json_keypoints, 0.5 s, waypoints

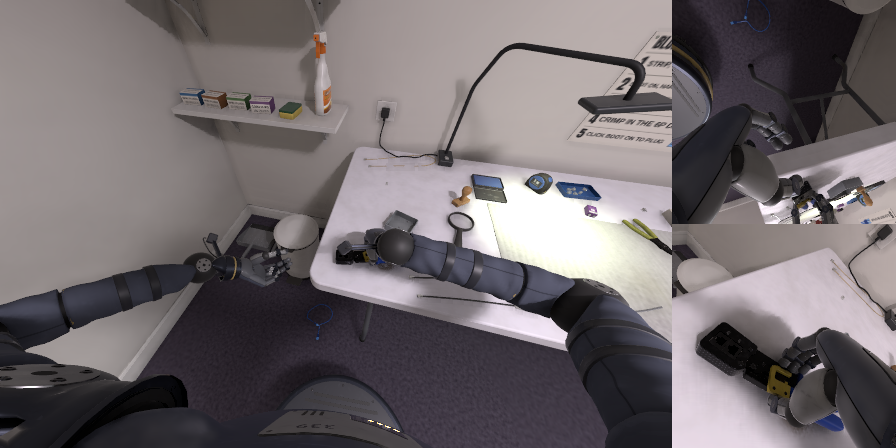R 503 -33 761, 0 0 -100, 98 18 0, 34, tips 15 27 123, 21 75 125, 4 76 125, -12 82 122, -28 73 109. L 468 218 748, 54 -84 1, -1 1 100, 40, tips 15 -19 124, 23 -74 125, 7 -74 125, -10 -40 66, -21 -39 59. Base. Head 9 49. Camera 128 12 1323, 65 10 -75, 15 -99 0
{"right": {"points": [503.3, -33.5, 881.4, 476.6, -38.2, 761.4, 529.6, -28.7, 761.4], "thumb": [15.0, 26.6, 123.3], "index": [21.3, 74.9, 125.3], "middle": [4.2, 76.0, 125.1], "ring": [-12.1, 82.4, 121.6], "little": [-27.9, 73.2, 109.4]}, "left": {"points": [403.7, 319.1, 746.2, 468.3, 218.4, 777.8, 468.7, 217.7, 717.8], "thumb": [15.3, -19.2, 124.3], "index": [23.1, -74.0, 125.0], "middle": [6.8, -74.3, 124.8], "ring": [-9.8, -40.1, 65.8], "little": [-21.1, -39.5, 59.3]}, "base": [0.0, 0.0, 0.000], "head": [0.152, 0.852]}

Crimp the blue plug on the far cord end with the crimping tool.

{"right": {"points": [503.2, -33.6, 881.5, 476.2, -38.3, 761.5, 530.4, -28.5, 761.6], "thumb": [15.1, 25.1, 123.5], "index": [21.4, 77.0, 125.3], "middle": [4.2, 77.1, 125.2], "ring": [-12.1, 84.4, 121.6], "little": [-27.9, 75.2, 109.4]}, "left": {"points": [403.5, 319.2, 746.5, 468.0, 218.5, 778.3, 468.4, 217.8, 718.0], "thumb": [15.2, -19.3, 124.3], "middle": [6.8, -73.9, 124.7], "ring": [-9.9, -40.1, 65.7], "little": [-21.2, -39.7, 59.3]}, "head": [0.153, 0.851]}
